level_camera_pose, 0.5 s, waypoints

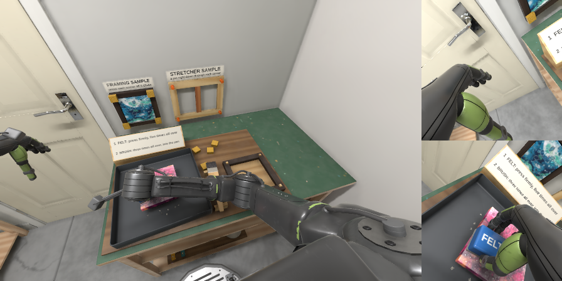R -239 538 278, -1 100 0, -49 0 87, 39, tips 14 19 124, 24 72 125, 6 73 125, -10 43 56, -22 42 51. L -564 418 320, 0 100 0, 35 0 -94, 96, tips 15 12 123, 21 -106 124, 4 -106 125, -13 -107 122, -28 -104 102. Base. Camera 1429, 0 70 71, 100 0 0
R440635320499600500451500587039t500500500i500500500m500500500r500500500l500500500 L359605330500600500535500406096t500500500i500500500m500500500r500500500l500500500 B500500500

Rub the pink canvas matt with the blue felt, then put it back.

R458636320500600499451501587023t505539487i498481495m500482494
